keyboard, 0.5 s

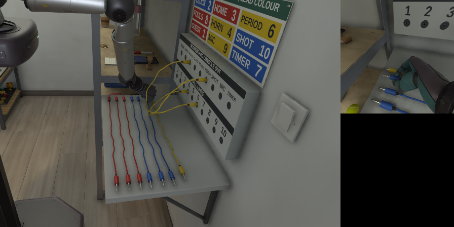R -51 579 1125, -14 81 57, 98 1 22, 0, tips 16 36 124, 16 58 125, 7 44 64, -10 41 57, -22 41 52. Base. Camera 607, 7 51 86, 99 -13 0

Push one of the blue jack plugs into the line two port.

> a10 r52 s14 i5 e16 j8 x1 thumb -1 -14 7 index -3 13 8 middle 0 1 -1 ring 0 2 -1 little 0 1 -1
